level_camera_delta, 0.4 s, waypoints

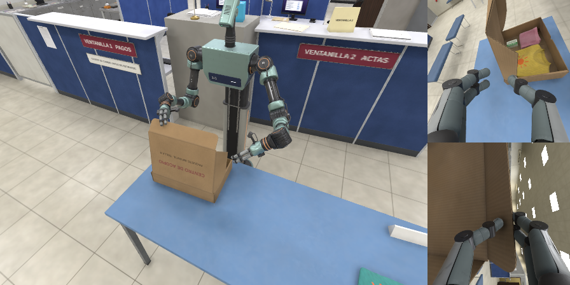R -279 714 936, 11 6 -99, -4 -100 -7, 0, tips 0 -1 141, 12 18 149, -12 10 147. L 96 772 744, -79 61 9, 41 42 81, 30, tips 0 24 146, 12 -23 147, -12 -23 147. Base. Camera 1122, -1 67 74, 100 2 0

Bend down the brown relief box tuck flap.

R503509504483500509500t500513493i500475489m500482491 L500500500500500500499t500500499i500499500m500500500 B500500500
